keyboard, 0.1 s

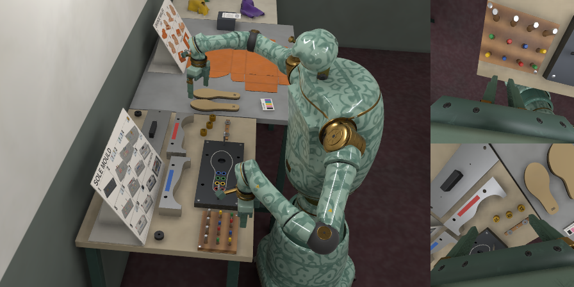R -34 1069 1761, 0 100 0, 51 0 86, 110. L 135 1174 1106, 0 100 0, 5 0 100, 22. Base. Camera 1262, 2 61 79, 100 -4 0

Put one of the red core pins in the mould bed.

B 8 -10 -0.3
